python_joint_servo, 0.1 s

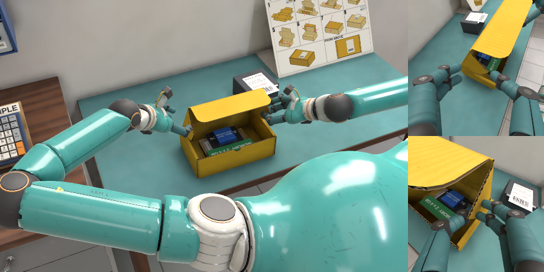R joints 76 76 -64 137 18 -52 153, 525 -114 133, 76 43 -49, 57 -80 18, 3, tips 0 -9 145, 12 16 148, -12 6 146. L joints 105 95 -82 125 101 -29 74, 511 157 205, 44 -62 -64, -88 -44 -18, 50, tips 0 34 146, 12 -33 147, -12 -33 146. Torso joints 410. Base. Camera -316 377 952, 69 -24 -69, -36 -93 -4
right.servo_j([1.326, 1.320, -1.125, 2.386, 0.317, -0.912, 2.664])
right.gripper.move(0.003)
right.move_thumb(0.000, -0.009, 0.145)
right.move_index(0.012, 0.016, 0.148)
right.move_middle(-0.012, 0.006, 0.146)
left.servo_j([1.837, 1.657, -1.428, 2.187, 1.764, -0.512, 1.291])
left.gripper.move(0.050)
left.move_thumb(0.000, 0.034, 0.146)
left.move_index(0.012, -0.033, 0.147)
left.move_middle(-0.012, -0.033, 0.146)
torso.move(0.410)
base.move(0.000, 0.000, 0.000)

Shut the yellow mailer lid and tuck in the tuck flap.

right.servo_j([1.332, 1.318, -1.134, 2.376, 0.333, -0.896, 2.647])
right.gripper.move(0.000)
right.move_thumb(0.000, 0.003, 0.139)
right.move_index(0.012, -0.005, 0.140)
right.move_middle(-0.012, 0.004, 0.146)
left.servo_j([1.920, 1.543, -1.366, 1.996, 2.095, -0.781, 0.949])
left.move_index(0.012, -0.034, 0.147)
left.move_middle(-0.012, -0.033, 0.147)
